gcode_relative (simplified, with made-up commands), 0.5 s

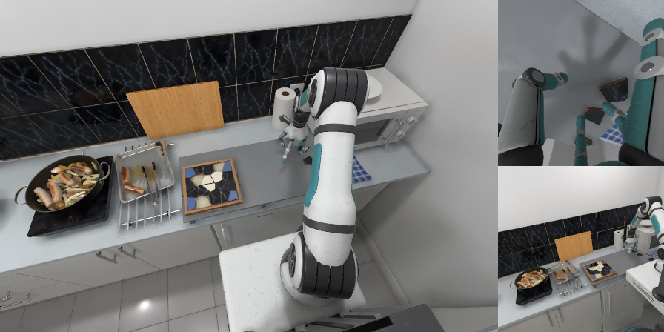R 621 -208 124, 0 1 -100, -45 -89 -1, 76, tips 0 -46 147, 113 -36 129, 27 37 147, -27 37 147, -113 -36 129. Base. Camera 14 168 898, 57 -14 -81, -24 -97 0

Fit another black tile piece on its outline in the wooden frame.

G91 G1 X21.4 Y-76.1 Z-16.9 A-0.2 B-0.1 C-6.8 S76.8
